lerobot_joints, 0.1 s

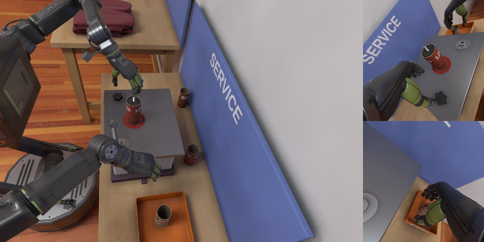R joints 112 62 -109 109 -108 61 -130, 522 -273 226, 1 0 -100, 100 7 1, 56, tips 15 11 124, 21 82 125, 4 82 125, -13 83 122, -27 84 109. L joints 118 37 -98 114 -95 65 -128, 454 54 306, 0 1 -100, -87 49 1, 77, tips 15 -1 124, 21 -92 126, 4 -93 126, -13 -93 122, -28 -94 107. Torso joints 276. Base. Camera 506 -619 957, 19 60 -77, 98 -11 16
{"right_j1.pos": 112.0, "right_j2.pos": 61.9, "right_j3.pos": -108.6, "right_j4.pos": 109.4, "right_j5.pos": -108.0, "right_j6.pos": 60.5, "right_j7.pos": -130.2, "right_grip.pos": 59, "right_thumb_x.pos": 14.9, "right_thumb_y.pos": 11.1, "right_thumb_z.pos": 124.3, "right_index_x.pos": 21.0, "right_index_y.pos": 82.2, "right_index_z.pos": 125.4, "right_middle_x.pos": 3.7, "right_middle_y.pos": 82.4, "right_middle_z.pos": 125.4, "right_ring_x.pos": -12.6, "right_ring_y.pos": 82.6, "right_ring_z.pos": 121.7, "right_little_x.pos": -27.5, "right_little_y.pos": 84.4, "right_little_z.pos": 109.1, "left_j1.pos": 118.2, "left_j2.pos": 37.1, "left_j3.pos": -98.2, "left_j4.pos": 113.8, "left_j5.pos": -94.5, "left_j6.pos": 65.3, "left_j7.pos": -128.0, "left_grip.pos": 80, "left_thumb_x.pos": 15.0, "left_thumb_y.pos": -0.7, "left_thumb_z.pos": 124.5, "left_index_x.pos": 20.8, "left_index_y.pos": -92.4, "left_index_z.pos": 125.6, "left_middle_x.pos": 4.3, "left_middle_y.pos": -92.8, "left_middle_z.pos": 125.9, "left_ring_x.pos": -12.7, "left_ring_y.pos": -92.8, "left_ring_z.pos": 121.8, "left_little_x.pos": -28.0, "left_little_y.pos": -94.2, "left_little_z.pos": 107.4, "t1.pos": 275.8, "forward.pos": 0.0, "left.pos": 0.0, "turn_left.pos": 0.0}

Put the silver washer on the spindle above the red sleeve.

{"right_j1.pos": 114.1, "right_j2.pos": 61.7, "right_j3.pos": -106.0, "right_j4.pos": 114.4, "right_j5.pos": -103.5, "right_j6.pos": 61.8, "right_j7.pos": -134.2, "right_grip.pos": 59, "right_thumb_x.pos": 15.0, "right_thumb_y.pos": 10.4, "right_thumb_z.pos": 124.3, "right_index_x.pos": 21.0, "right_index_y.pos": 81.8, "right_index_z.pos": 125.5, "right_middle_x.pos": 3.7, "right_middle_y.pos": 82.3, "right_middle_z.pos": 125.4, "right_ring_x.pos": -12.5, "right_ring_y.pos": 82.7, "right_ring_z.pos": 121.7, "right_little_x.pos": -27.4, "right_little_y.pos": 84.4, "right_little_z.pos": 109.0, "left_j1.pos": 116.3, "left_j2.pos": 41.1, "left_j3.pos": -99.7, "left_j4.pos": 121.3, "left_j5.pos": -99.0, "left_j6.pos": 64.2, "left_j7.pos": -123.9, "left_grip.pos": 80, "left_thumb_x.pos": 15.1, "left_thumb_y.pos": -0.8, "left_thumb_z.pos": 124.5, "left_index_x.pos": 20.8, "left_index_y.pos": -92.6, "left_index_z.pos": 125.6, "left_middle_x.pos": 4.4, "left_middle_y.pos": -92.6, "left_middle_z.pos": 125.9, "left_ring_x.pos": -12.7, "left_ring_y.pos": -92.7, "left_ring_z.pos": 121.1, "left_little_x.pos": -27.8, "left_little_y.pos": -93.3, "left_little_z.pos": 107.5, "t1.pos": 275.8, "forward.pos": -0.1, "left.pos": 0.1, "turn_left.pos": 0.0}
